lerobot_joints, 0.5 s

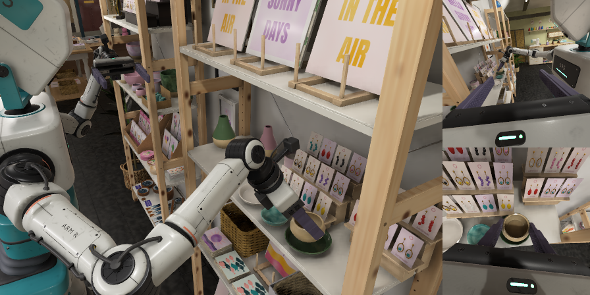R joints 68 69 -51 96 -117 78 35, 594 -457 66, 59 -12 -80, -21 -98 0, 70. L joints 41 45 9 112 -51 87 -25, 365 170 285, 3 -99 -14, -100 -4 3, 128. Torso joints 382. Camera 132 -917 582, 41 79 -45, 88 -47 -2
{"right_j1.pos": 67.9, "right_j2.pos": 68.5, "right_j3.pos": -51.1, "right_j4.pos": 96.4, "right_j5.pos": -117.4, "right_j6.pos": 78.0, "right_j7.pos": 34.7, "right_grip.pos": 55, "left_j1.pos": 41.2, "left_j2.pos": 44.8, "left_j3.pos": 8.7, "left_j4.pos": 112.1, "left_j5.pos": -50.6, "left_j6.pos": 86.7, "left_j7.pos": -24.6, "left_grip.pos": 100, "t1.pos": 382.1}

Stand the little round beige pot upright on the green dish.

{"right_j1.pos": 65.3, "right_j2.pos": 68.8, "right_j3.pos": -51.8, "right_j4.pos": 96.7, "right_j5.pos": -118.5, "right_j6.pos": 75.0, "right_j7.pos": 35.7, "right_grip.pos": 44, "left_j1.pos": 41.1, "left_j2.pos": 44.8, "left_j3.pos": 8.7, "left_j4.pos": 112.1, "left_j5.pos": -50.6, "left_j6.pos": 86.8, "left_j7.pos": -24.6, "left_grip.pos": 100, "t1.pos": 382.1}
